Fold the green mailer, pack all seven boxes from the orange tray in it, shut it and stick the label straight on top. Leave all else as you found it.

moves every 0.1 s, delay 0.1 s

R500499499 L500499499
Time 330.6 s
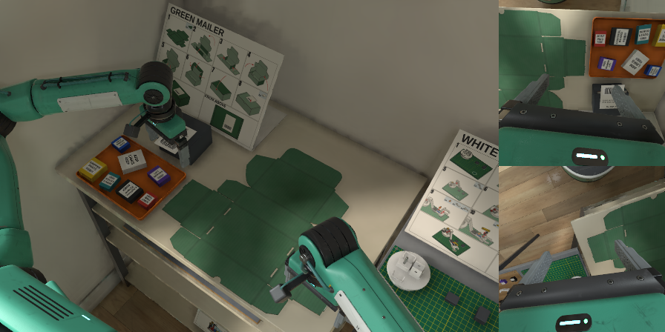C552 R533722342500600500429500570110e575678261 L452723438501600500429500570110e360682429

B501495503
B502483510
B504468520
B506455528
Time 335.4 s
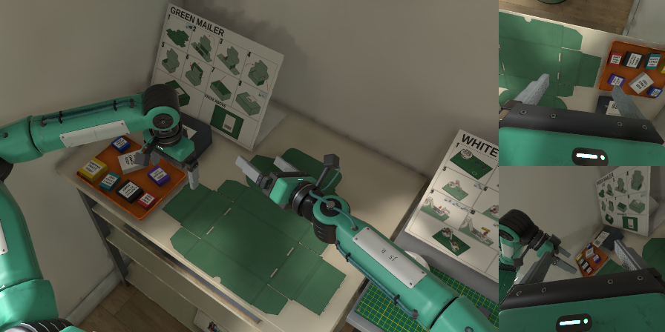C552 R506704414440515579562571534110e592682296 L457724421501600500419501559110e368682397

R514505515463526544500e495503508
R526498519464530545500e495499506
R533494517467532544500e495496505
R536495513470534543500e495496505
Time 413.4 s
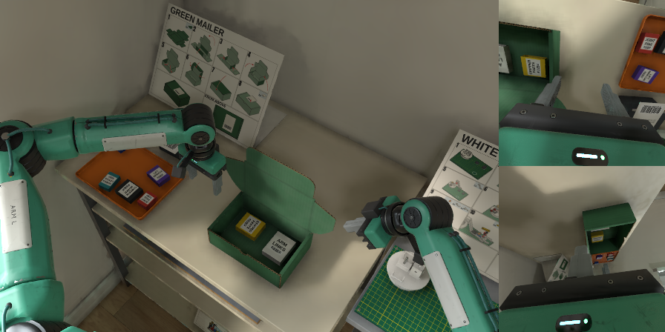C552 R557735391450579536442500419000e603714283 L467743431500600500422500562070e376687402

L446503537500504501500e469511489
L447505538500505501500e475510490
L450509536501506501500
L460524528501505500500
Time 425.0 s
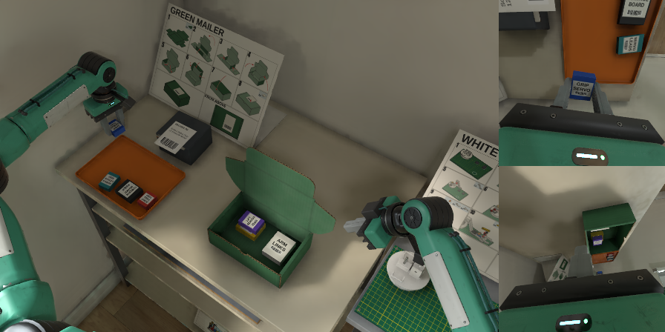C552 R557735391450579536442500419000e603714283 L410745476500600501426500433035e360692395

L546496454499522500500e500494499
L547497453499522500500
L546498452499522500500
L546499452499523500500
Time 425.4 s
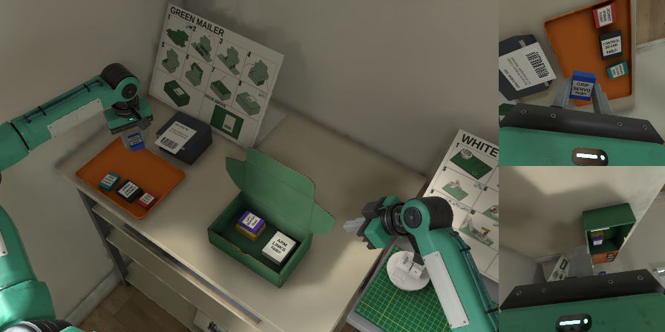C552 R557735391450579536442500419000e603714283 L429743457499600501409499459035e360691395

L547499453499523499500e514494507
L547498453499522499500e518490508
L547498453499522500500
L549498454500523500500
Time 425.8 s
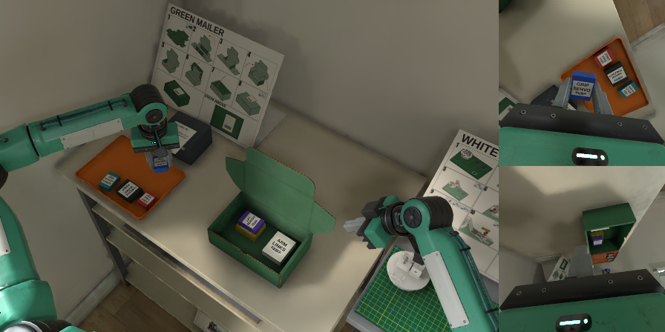C552 R557735391450579536442500419000e603714283 L449743438499600501400499491035e366687398

L550499456499523499500e533491513
L550499457499522499500e538490513
L550500458499522499500e542488512
L551500458500523500500
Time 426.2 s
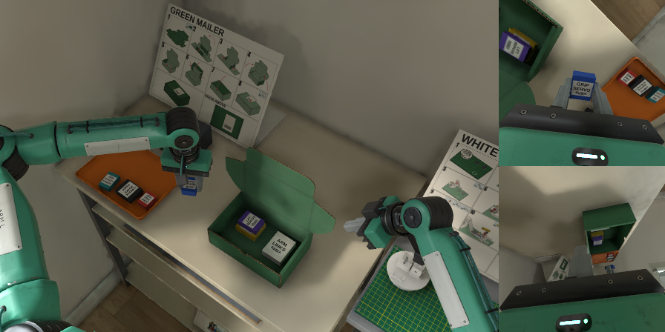C552 R557735391450579536442500419000e603714283 L470743420499600501403499524035e381683403

L551500458500523500500
L545509462500520499500
L534526471499516499500e537507508
L521529482499510499500e527507505
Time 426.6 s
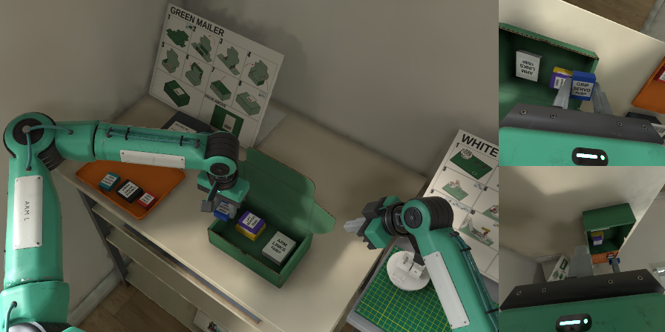C552 R558735391450579536442500419000e603714283 L490746405500600501415499553035e399682407

L508517492e512506503
hold
hold
hold
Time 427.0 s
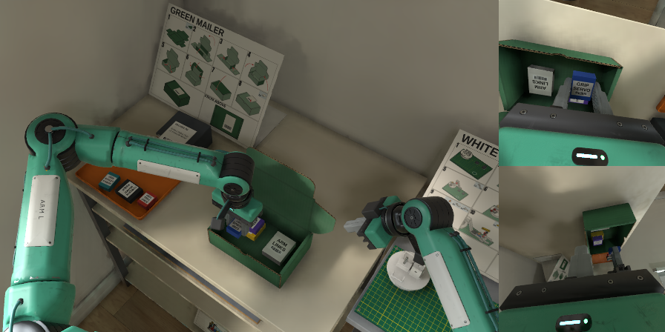C552 R557735391450579536442500419000e603714283 L494752402500600500418500558035e402683408

hold
hold
L500499500
hold
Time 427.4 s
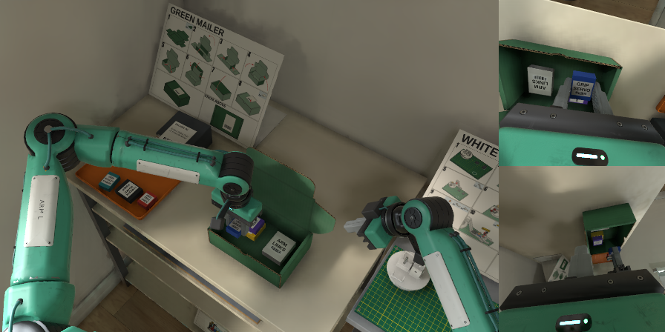C552 R557735391450579536442500419000e603714283 L494752402500600500418500558035e402683408

hold
hold
L499515499
L499531499
L499539499
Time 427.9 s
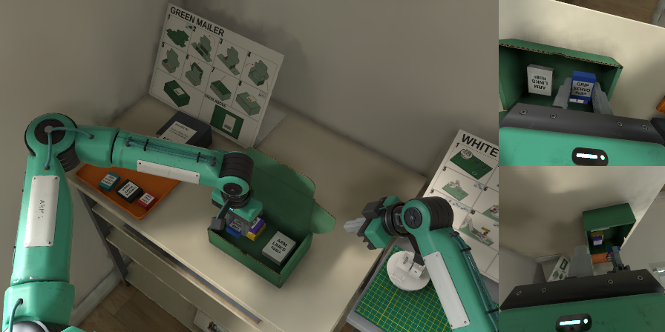C552 R557735391450579536442500419000e603714283 L494757402500600500418500557035e402686409

L500537499e509514503
L500528498e507510502
L499517499
L499507499
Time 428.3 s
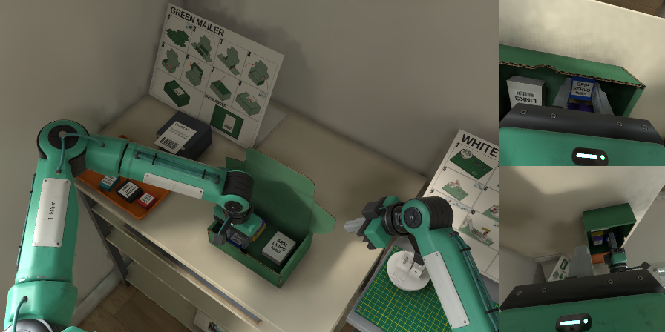C552 R557735391450579536442500419000e603714283 L494771402500600500418500557035e404691410

L499502499
hold
hold
L500500499500500500523
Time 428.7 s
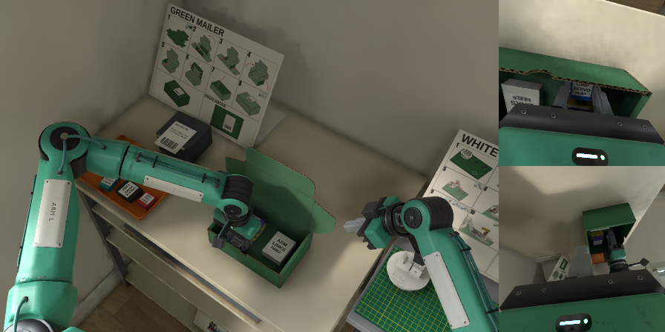C552 R557735391450579536442500419000e603714283 L494772402500600501418500557035e404691410

hold
hold
hold
L499485499
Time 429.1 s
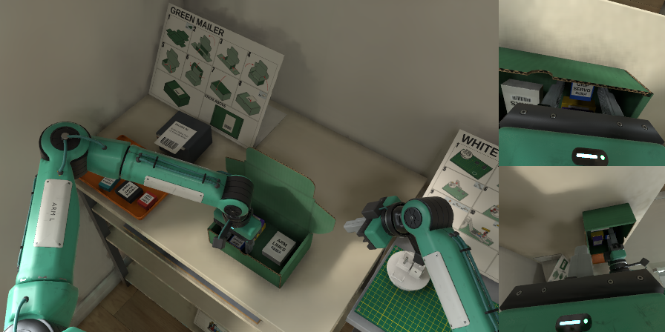C552 R557735391450579536442500419000e603714283 L494772402500600501418500558058e405692410

L499459499
L498440501500499500500e492476495
L494436504500497500500e490473493
L483448513500492501500
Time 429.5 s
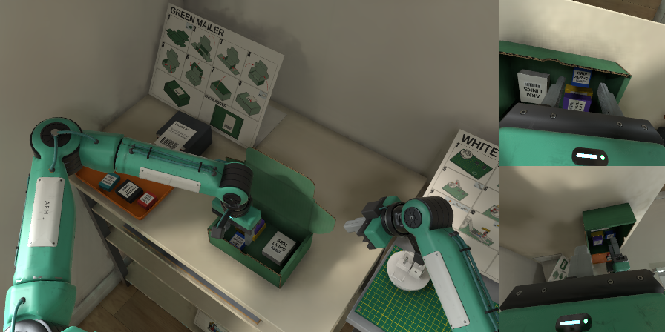C552 R557735391450579536442500419000e603714283 L493755402500600501418500557058e400683408

L466468524500484501500
L453485533500479500500
L447495537500476500500e454506490
L447499537500475500500
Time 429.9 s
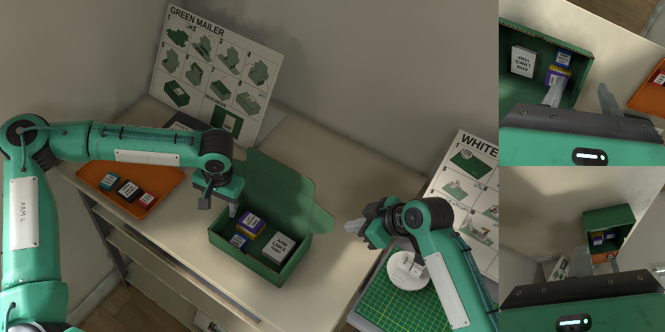C552 R557735391450579536442500419000e603714283 L478743413500600501406500535058e382682404

L448500536500474501500
L450502532500471501500
L453503525501466501500
L457503518501463501500e472507487
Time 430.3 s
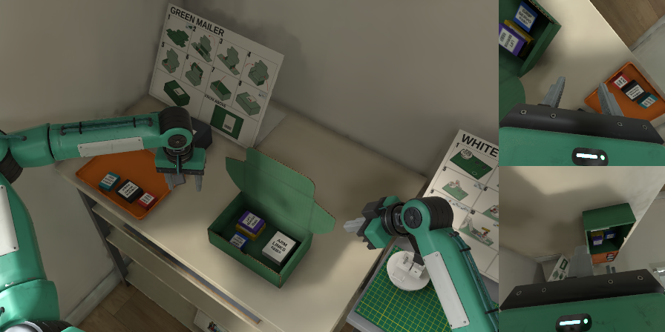C552 R557735391450579536442500419000e603714283 L456743428500600500400500494058e365688398

L462502511501462501500
L466503508501462500500
L468506506500463500500
L472516505500467500500
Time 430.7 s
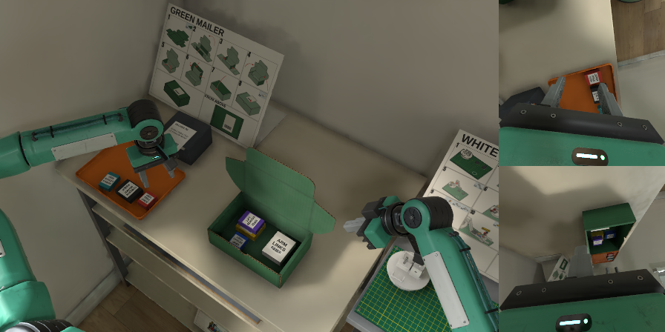C552 R557735391450579536442500419000e603714283 L440745433500600500419500442058e354692392

L478531504501473501500
L486532502500483501500
L493517500500493500500
hold
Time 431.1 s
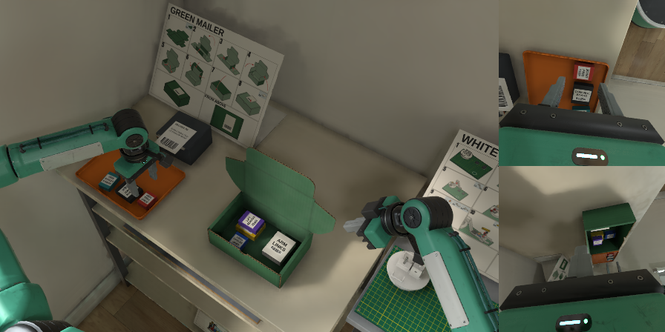C552 R557735391450579536442500419000e603714283 L431757435499600499443499418058e350697389

L500497498501500500500
hold
hold
hold
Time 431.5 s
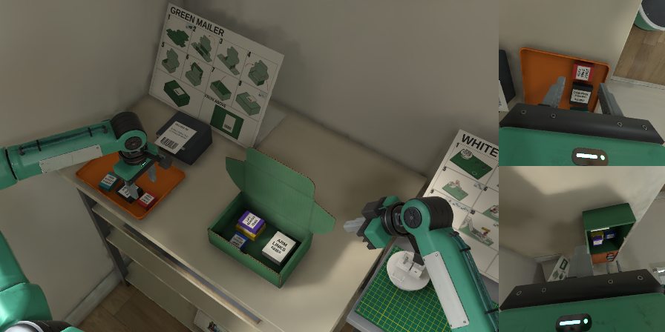C552 R557735391450579536442500419000e603714283 L431757435499600500443500418058e350697389

L499517498e503498502
L498534498
L498536498
L499528498
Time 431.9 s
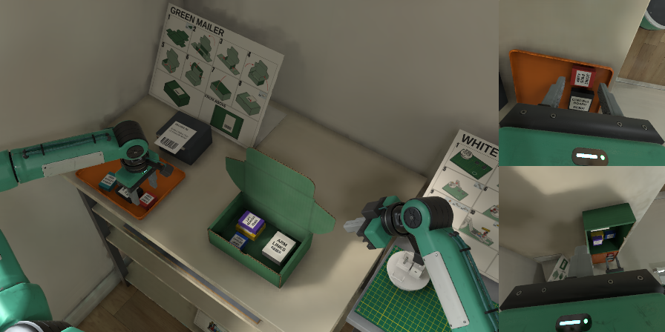C552 R557735391450579536442500419000e603714283 L431768435499600500443500418058e350698389

L500514498
hold
hold
L500499499
L500499499500500500460
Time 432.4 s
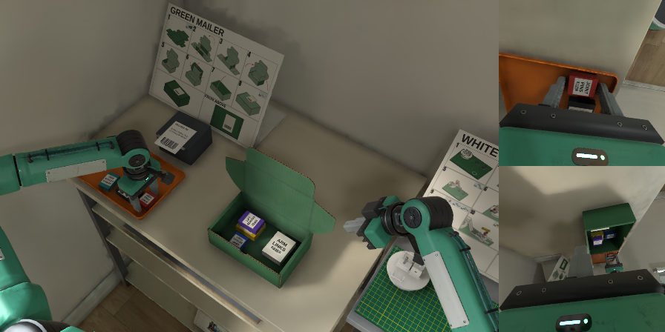C552 R557735391450579536442500419000e603714283 L431771434499600500443500418058e351699390

L500499499500500500460
L501498499500501500460
L501499499500500500490
L500495499500500500490
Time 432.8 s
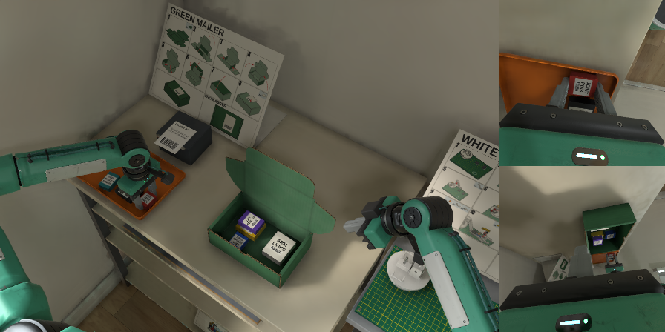C552 R557735391450579536442500419000e603714283 L431772434499600500443500418043e351699390

L500474499500500500490
L501451499500501500500
L507441497500507500500
L514445496500515501500e511482506
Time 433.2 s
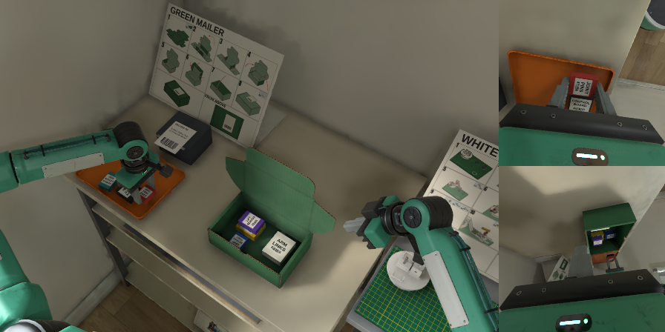C552 R557735391450579536442500419000e603714283 L431758434500600500441500419042e350697389

L522461495500525501500e517482510
L529478493500532500500e523484513
L532490491499536500500e525487514
L534494490500537500500e526489514
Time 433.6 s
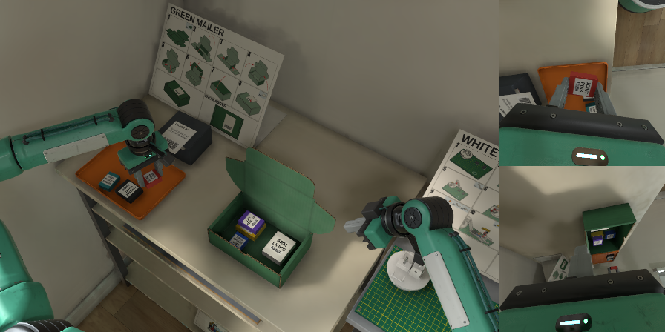C552 R557735391450579536442500419000e603714283 L441744432499600500415500448042e358690394

L537497487500537500500e530490515
L541497483500536500500e532490515
L545497476500533499500e536490515
L549498469500530499500e539488514
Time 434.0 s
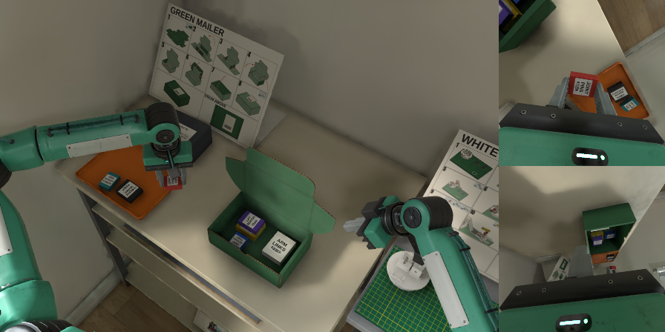C552 R557735391450579536442500419000e603714283 L458743427499600501400499499042e371685400

L550498465500526499500
L550499464500524500500
L549500464499523500500
L548503465499522500500e549493509
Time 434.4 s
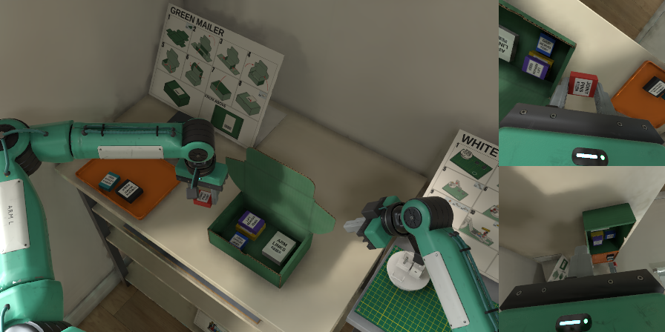C552 R557735391450579536442500419000e603714283 L479743413499600501407499537042e389681405

L538518472500517499500e542500507
L527530480500512499500
L513523489500506499500
L503508496
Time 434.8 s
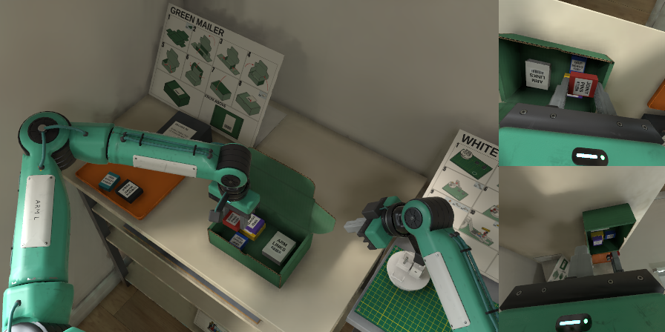C552 R558735391450579536442500419000e603714283 L494752402499600500418499557042e402683408

hold
L499499499500500500500
L500503500
L500522500
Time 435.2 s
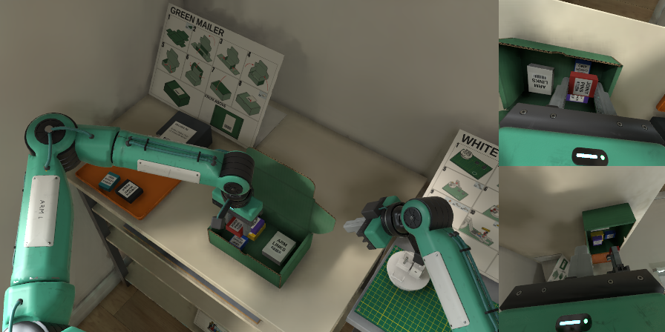C552 R557735391450579536442500419000e603714283 L494753402500600501418500558042e402683408

L499540499
L499538499e507516504
L499522499
L499508499
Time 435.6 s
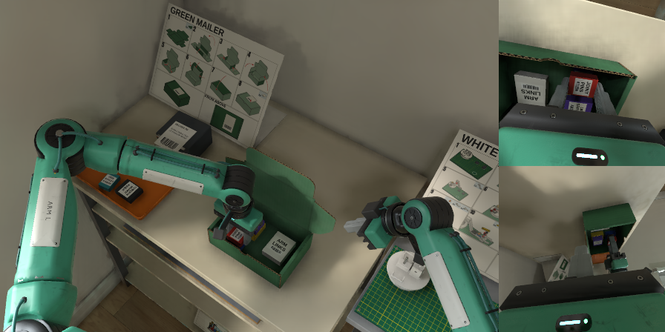C552 R557735392450579536442500419000e603714283 L494766403500600501418500558042e404689410

hold
hold
hold
L499500499500500500527
hold
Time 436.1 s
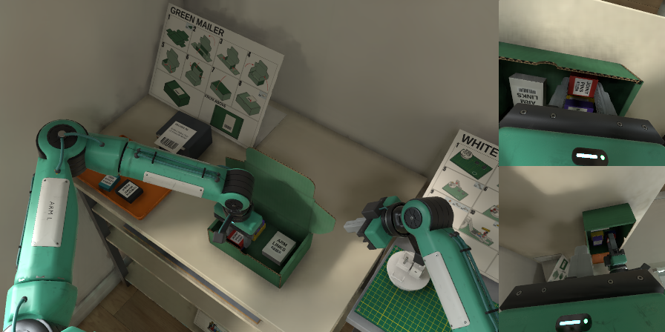C552 R557735391450579536442500419000e603714283 L494767402500600501418500558042e404689410

hold
hold
L500485499
L500461499
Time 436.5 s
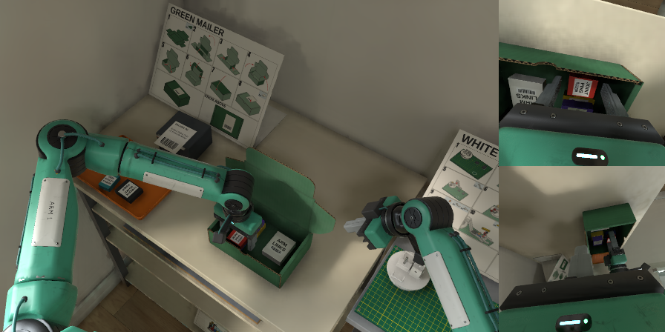C552 R557735391450579536442500419000e603714283 L494767402500600501418500558069e404689409

L496445502e493477494
L488443507e485478493
L476457516e474487493
L462477526e463498493
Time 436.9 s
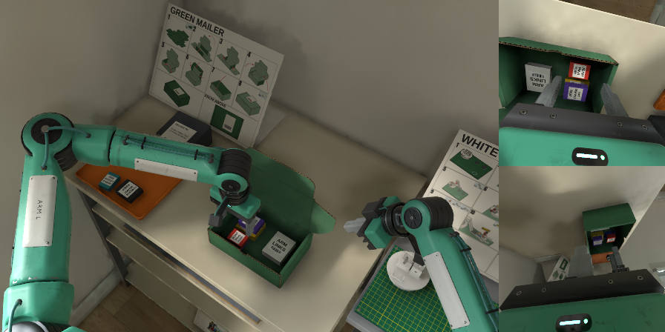C552 R557735391450579536442500419000e603714283 L491746405500600501418500558069e396681406

L453492532
L449498533
L449500533
L450500532500501501500e461511488
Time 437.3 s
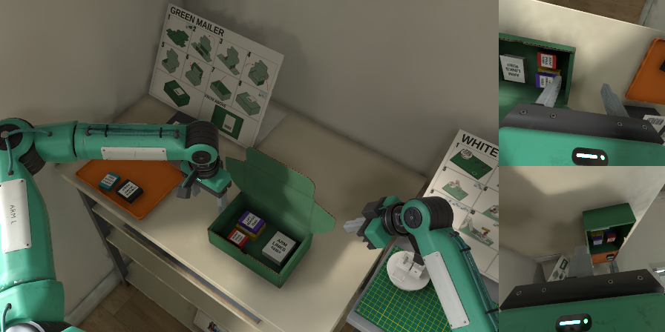C552 R557735391450579536442500419000e603714283 L471743418501600501418500558069e376685402

L449501531e464511487
L447502528e464513485
L445503525e464515483
L445502522e466515482
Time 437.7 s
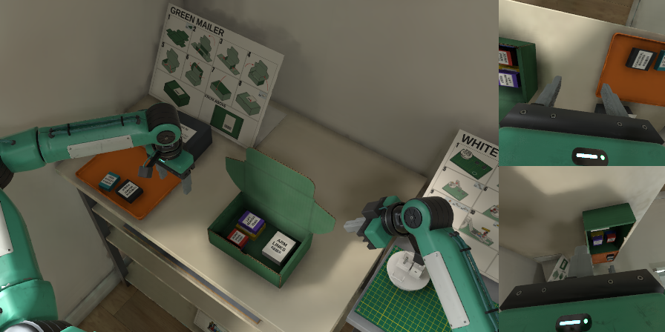C552 R557735391450579536442500419000e603714283 L448744431500600500419500559069e359691395

L445503520e468515481
L444505519e470515480
L452516516500501501500
L465532511
